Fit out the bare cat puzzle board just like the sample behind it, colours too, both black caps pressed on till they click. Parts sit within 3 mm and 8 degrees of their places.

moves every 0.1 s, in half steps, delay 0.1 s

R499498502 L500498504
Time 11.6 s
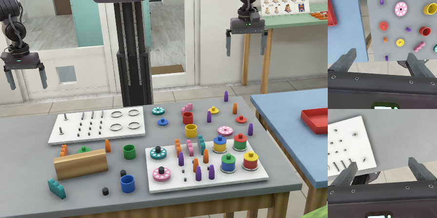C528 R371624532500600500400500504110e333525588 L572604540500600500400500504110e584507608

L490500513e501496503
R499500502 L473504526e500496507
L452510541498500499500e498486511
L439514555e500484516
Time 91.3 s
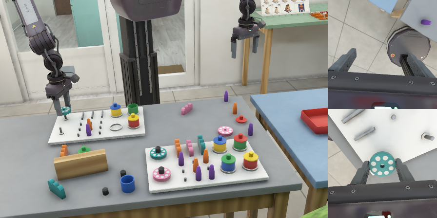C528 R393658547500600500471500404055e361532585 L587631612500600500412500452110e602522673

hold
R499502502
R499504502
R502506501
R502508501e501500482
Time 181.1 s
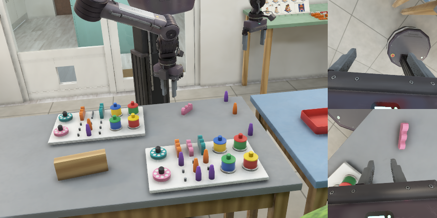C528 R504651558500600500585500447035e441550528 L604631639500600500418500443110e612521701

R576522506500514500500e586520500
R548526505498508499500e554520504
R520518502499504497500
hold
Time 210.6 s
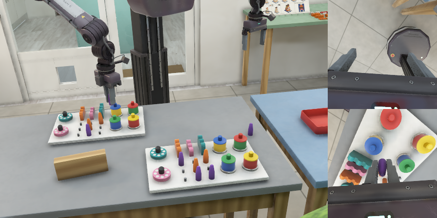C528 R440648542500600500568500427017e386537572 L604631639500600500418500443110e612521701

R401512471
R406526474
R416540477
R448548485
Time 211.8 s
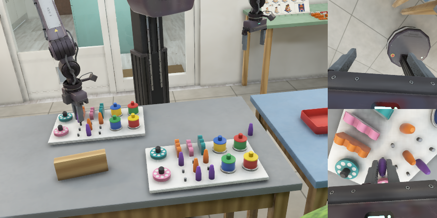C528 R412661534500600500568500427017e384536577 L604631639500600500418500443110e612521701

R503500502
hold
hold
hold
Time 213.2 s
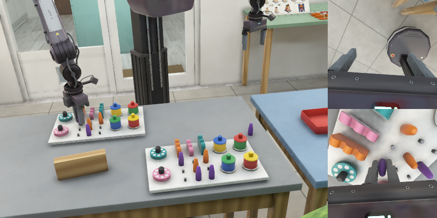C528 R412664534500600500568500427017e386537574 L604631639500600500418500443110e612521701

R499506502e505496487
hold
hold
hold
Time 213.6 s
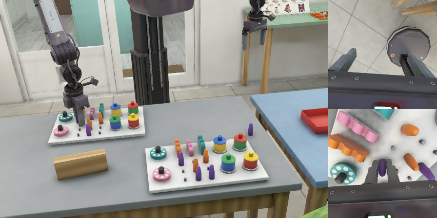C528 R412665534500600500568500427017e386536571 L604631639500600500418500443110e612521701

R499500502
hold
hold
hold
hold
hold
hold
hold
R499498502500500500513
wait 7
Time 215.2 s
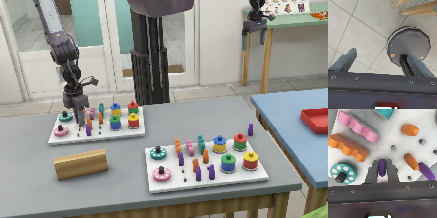C528 R412665534500600500568500427017e386536571 L604631639500600500418500443110e612521701

hold
hold
R501496503
R501480503
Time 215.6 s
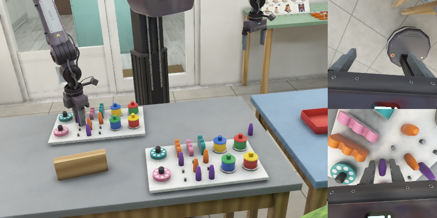C528 R412665534500600500568500427030e386536571 L604631639500600500418500443110e612521701

R500458500
R500438500
R501430503
R500440504
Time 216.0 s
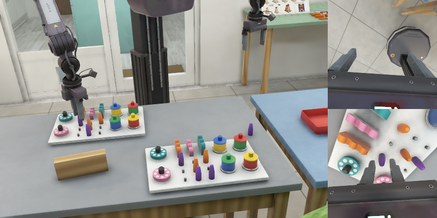C528 R412655533500600500568500427030e384533578 L604631639500600500418500443110e612521701

R501456503e493494526
R500478500e496502514
R500494500
hold
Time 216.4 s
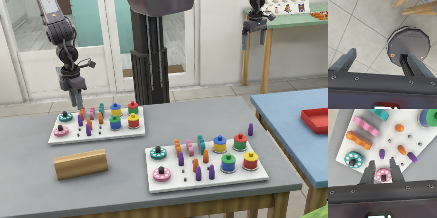C528 R412647534500600500569500427030e383532584 L604631639500600500418500443110e612521701

hold
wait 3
R498498503
hold
hold
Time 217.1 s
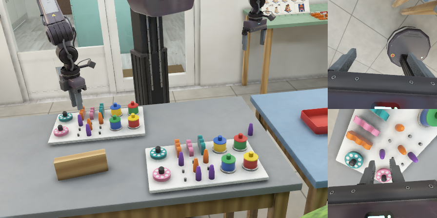C528 R412647534500600500568500427030e382532584 L604631639500600500418500443110e612521701

hold
B500502506
B501508521
B502515539
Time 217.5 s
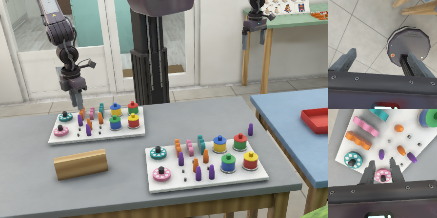C528 R414647533500600500569500428030e383532584 L604631640500600500419500442110e612521702

B502519550
B502520552
B502518545
B501512530
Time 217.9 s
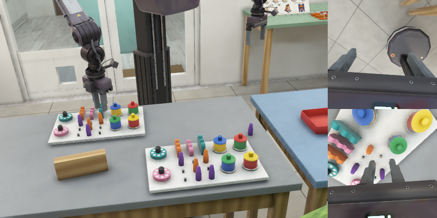C528 R439647527500600500579500439030e399532573 L612631662500600500428500431110e610521721

hold
hold
hold
hold
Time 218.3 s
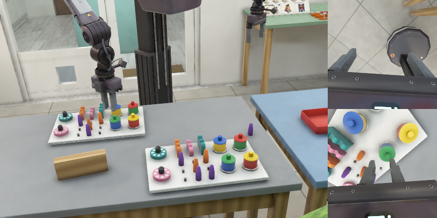C528 R444647526500600500581500442030e406532570 L612631667500600500430500428110e609521729

hold
hold
hold
hold
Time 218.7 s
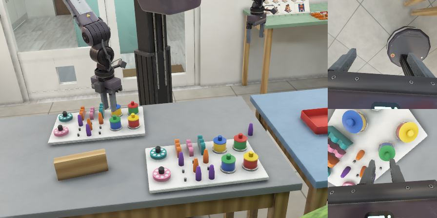C528 R445647526500600500581500442030e406532570 L613631666500600500430500428110e608522729

hold
hold
R530500497
R564500494500500500503
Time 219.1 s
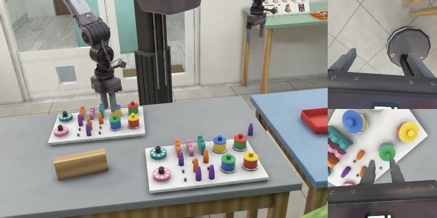C528 R445647526500600500581500442030e406532570 L612631666500600500430500428110e608521729

R590502491
R600502488500502500505
R605502488
R605502488
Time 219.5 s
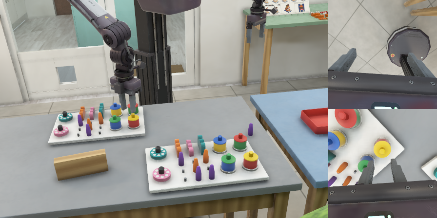C528 R465648523500600500581500441035e412535558 L613631666500600500430500428110e609522729

R603502487500502500500
R602504489500502500503
R605504488
R604504490500502500500
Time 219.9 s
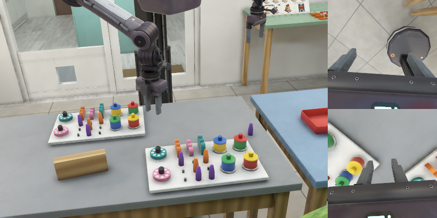C528 R488649520500600500580500440038e427540542 L613631666500600500430500428110e608521729

R604502490e592514448
R603502487498502499500e595508454
R604502486
R602504489500502500500
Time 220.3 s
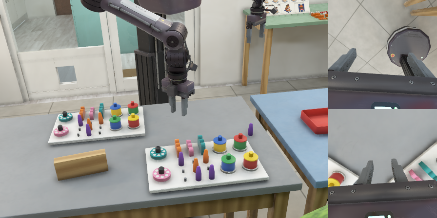C528 R512650517500600500579500439038e446543531 L613631666500600500430500428110e608521729

R602504489
R602504489
R603504487498502499500
R603506487
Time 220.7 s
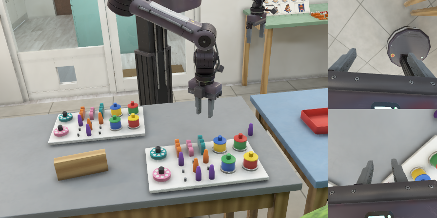C528 R535651514500600500579501438038e468547526 L613631666500600500430500428110e608521729

R603506487e612512511
R602508489e616510521
R600508488498502499500
R593510488
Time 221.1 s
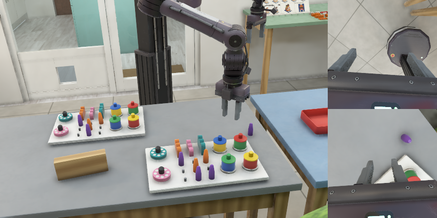C528 R558653511499600500578501438038e492549528 L613631666500600500430500428110e608521729

R576512490
R552514494
R525506497
hold
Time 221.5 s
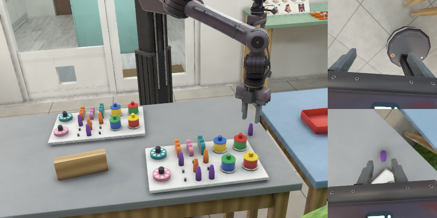C528 R574656510499600500578500437038e512554537 L613631667500600500430500428110e608521729

hold
R496500500
hold
hold
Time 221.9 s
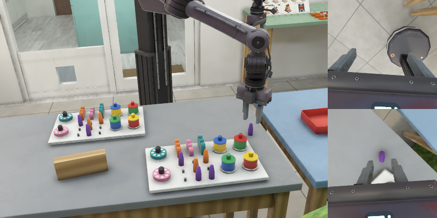C528 R574656509500600500578500437038e514554538 L613631666500600500430500428110e608521729

hold
hold
R493498500
R491496499
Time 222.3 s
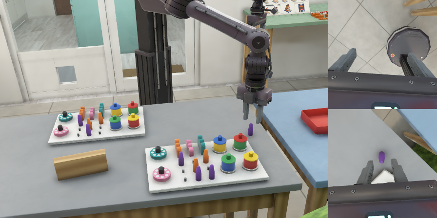C528 R574656509500600500578500437038e514554538 L613631667500600500430500428110e608521729

hold
hold
hold
R498526503
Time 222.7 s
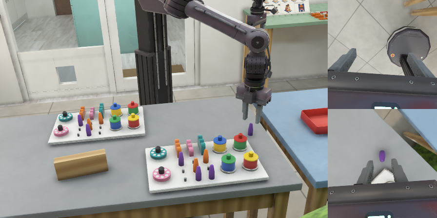C528 R574656509500600500578500437038e513554538 L613631666500600500430500428110e608521729

R498554503503502499500
R496560502
R497550501
R496528502
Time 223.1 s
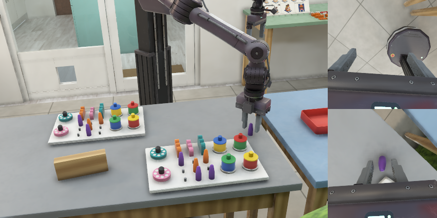C528 R574667509500600501577501436038e518560543 L613631666500600500430500428110e608521729

hold
R495498501498500499500
R493498500498500499462
hold
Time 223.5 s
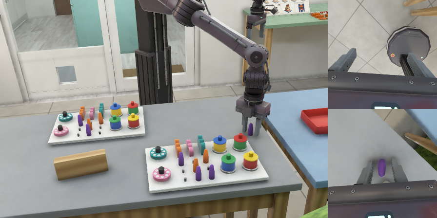C528 R574669509500600500577500436038e520563547 L613631667500600500430500428110e608521729

hold
hold
hold
hold
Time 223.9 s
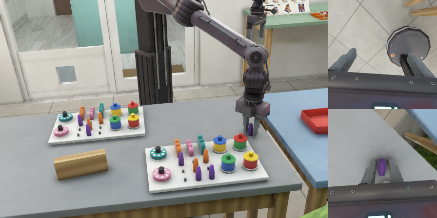C528 R574669509500600500577500436020e520563546 L613631666500600500430500428110e608521729

hold
hold
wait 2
R493474503
R489448503
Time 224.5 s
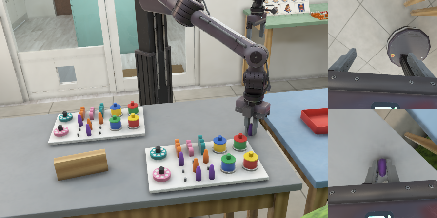C528 R574669509500600500577500436017e520563546 L613631667500600500430500428110e608521729

R468430502
R449424504
R427434505e411452447
R408454506
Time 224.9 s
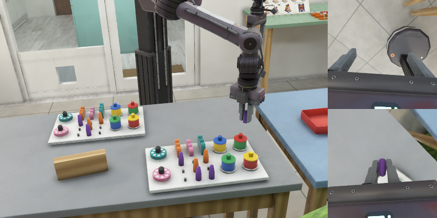C528 R567654510501600499577499436017e505554534 L613631666500600500430500428110e608521729

R398472507
R396484506
R394492506
R394498506
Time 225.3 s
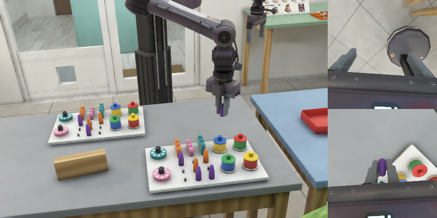C528 R545648511501600500577499436017e482547526 L613631666500600500430500428110e608521729

R394500506
R394500506
R395498504
R396498506
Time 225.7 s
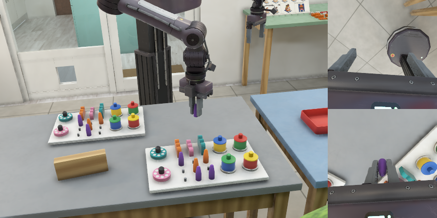C528 R521648512500600500577500436017e460545527 L613631666500600500430500428110e608521729

R395500504
R395500507
R395500507
R395500507
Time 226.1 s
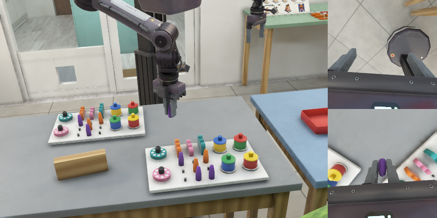C528 R498648513500600500577500436017e440543534 L613631666500600500430500428110e608521729

R396498506
R394498506
R396500506
R398500507e448486552
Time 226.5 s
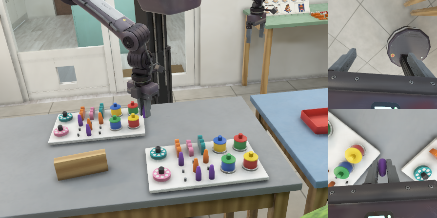C528 R475648514500600500577500436017e424539545 L613631666500600500430500428110e608521729

R396498506e451488555
R395498507e458486554
R395500507e465486551
R398506507e473488545
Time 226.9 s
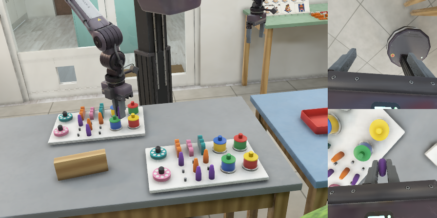C528 R453648515500600500577500437017e413535557 L612631666500600500430500428110e608521729

R409524504e485492526
R422546505e498500503
R454552503
R482548503
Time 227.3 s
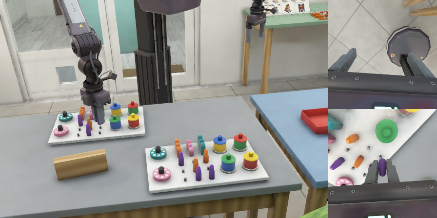C528 R434656516500600501577500436017e409534563 L612631667500600500430500428110e608521729

R497528501
hold
R501498503
hold
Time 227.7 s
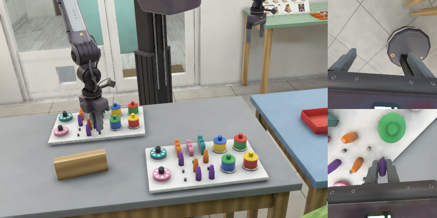C528 R433661516500600500577500436017e411535560 L613631666500600500430500428110e608521729

hold
hold
R502500501
R503500502
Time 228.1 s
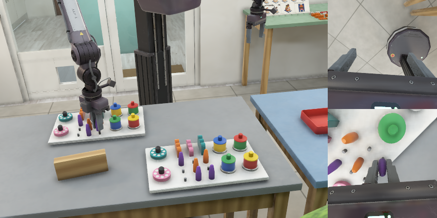C528 R433661516500600500577500436017e411535560 L612631666500600500430500428110e608521729

R503500502
hold
R501498503
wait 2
R499500502
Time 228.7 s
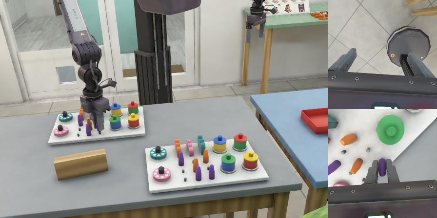C528 R434661516500600500577500436017e411535559 L612631666500600500430500428110e608521729

R499502502
R499506502
R499508502
R499508502
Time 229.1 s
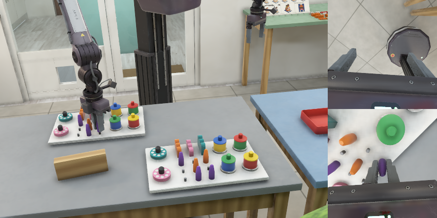C528 R434662516500600500577500436017e412535559 L612631666500600500430500428110e608521729

R499506502
R499506502
R501508503
R501508503
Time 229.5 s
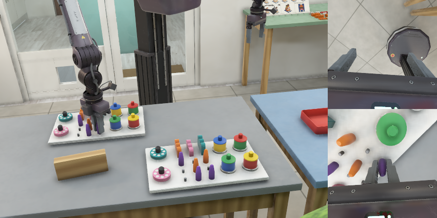C528 R434664516500600500577500436017e413536557 L612631666500600500430500428110e608521729

R499506502
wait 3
R499500502500500500513
hold
hold
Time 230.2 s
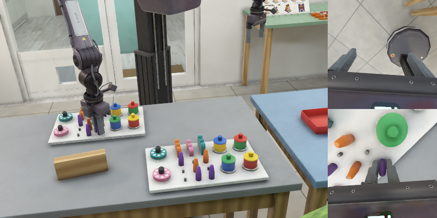C528 R434665516500600500577500436017e413536556 L613631666500600500430500428110e608521729

hold
hold
hold
R501496503
R501474503
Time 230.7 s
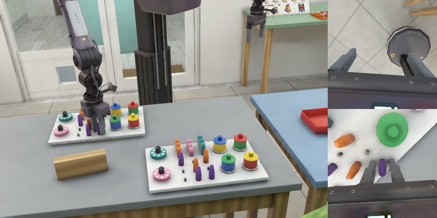C528 R434666516500600500577500436030e413536556 L612631666500600500430500428110e608521729

R499448502500500500509
R501424503
R508408502500500500521
R529408501
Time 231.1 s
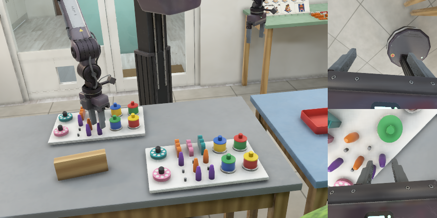C528 R434655516500600500577500436039e409533563 L612631666500600500430500428110e608521729

R554418500500500500527
R578440498e502508492
R593460497e513516470
R600476497e527518451
